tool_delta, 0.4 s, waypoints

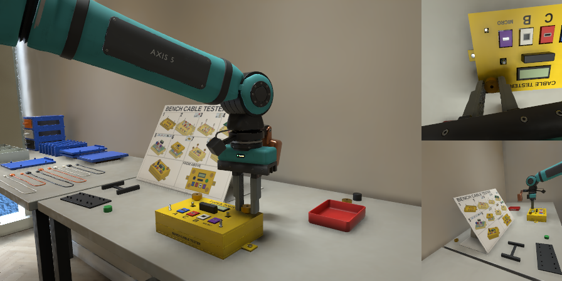R 68 216 611, 0 100 0, -83 0 56, 24. Camera 281, 0 13 99, 100 3 0

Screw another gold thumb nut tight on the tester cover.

R499500500500500614491
